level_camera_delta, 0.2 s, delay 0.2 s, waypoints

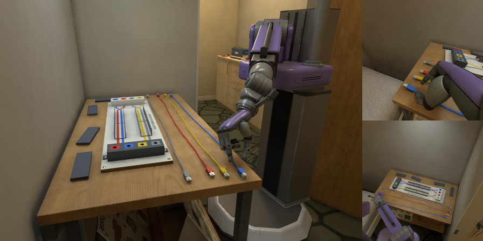R 153 323 587, 12 86 -49, -97 0 -24, 10, tips 15 27 122, 15 68 123, 6 36 86, -9 32 78, -18 32 70. Base. Camera 349, 0 35 94, 100 0 0

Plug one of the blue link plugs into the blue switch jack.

R505515480500507500501t500500500i500500500m500500500r500500499l501500499 B500500500
